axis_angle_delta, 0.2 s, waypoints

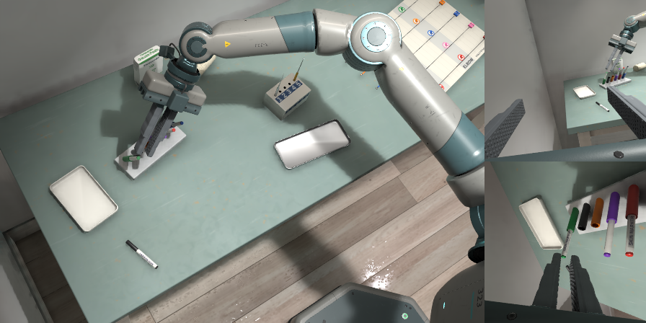R 807 -246 115, 24 63 -74, -83 -26 -49, 15. L 615 277 227, 69 -72 -9, -72 -69 -4, 128. Camera 645 231 1133, -4 -45 -89, -97 -21 15

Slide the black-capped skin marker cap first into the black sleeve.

right position: -2.0 3.7 0.8; rotation: -0.77 -0.63 0.15 16.8
left position: 0.0 0.0 0.0
